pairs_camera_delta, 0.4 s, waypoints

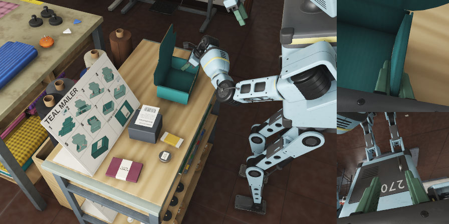R 313 -389 1274, 51 69 50, 36 -71 61, 43. L 81 -234 1584, -54 41 73, 30 -72 63, 9. Base. Camera 1895, 0 -66 -75

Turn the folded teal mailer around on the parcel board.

R: position x=+0 y=+0 z=+0 | L: position x=+0 y=+0 z=+0 rotation rx=-0.5 ry=-0.4 rz=+0.3 grip=-9 | base forward=+5 left=-6 turn_left=-0.4
